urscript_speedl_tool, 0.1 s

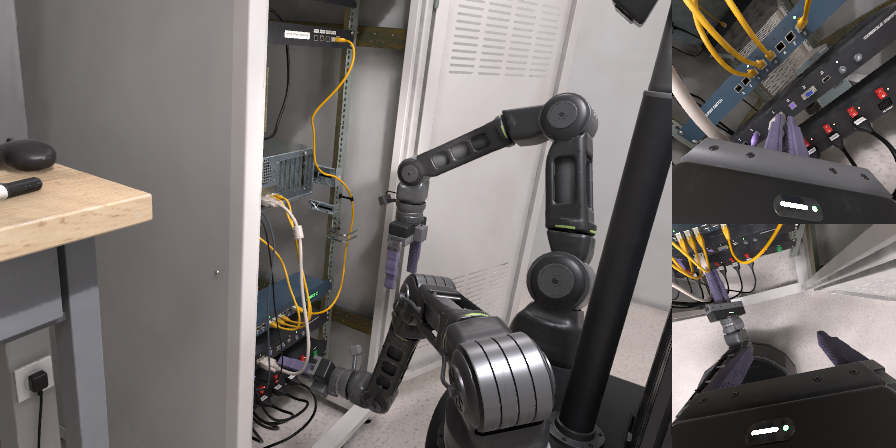R 204 531 1199, 0 100 0, 54 0 84, 110. L -64 770 1148, -87 9 49, 35 81 47, 7. Camera 1111, 3 33 95, 100 -8 0

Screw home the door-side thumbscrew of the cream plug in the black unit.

speedl(in_tool([0.000, 0.000, 0.000, 0.00, 0.00, 0.00]), a=5) # right
rq_move(0) # right
speedl(in_tool([0.000, 0.000, 0.000, 0.00, 0.00, 0.00]), a=5) # left
rq_move(255) # left
